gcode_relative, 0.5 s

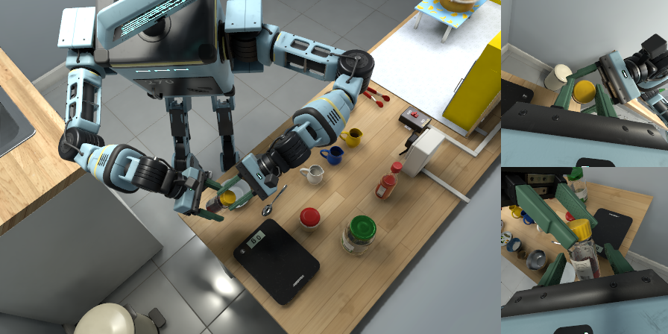R 553 181 1002, 7 73 -67, 100 -9 1, 72. L 558 206 1046, 45 -80 -39, -63 -59 50, 38. Camera 937 337 1877, -49 -8 -87, -2 100 -8

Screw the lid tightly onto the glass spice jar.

T1 G91 G1 X-0.3 Y-7.8 Z6.7 A0.0 B0.0 C0.0 S84.0
T2 G91 G1 X0.0 Y0.0 Z0.0 A0.0 B0.0 C0.0 S0.0
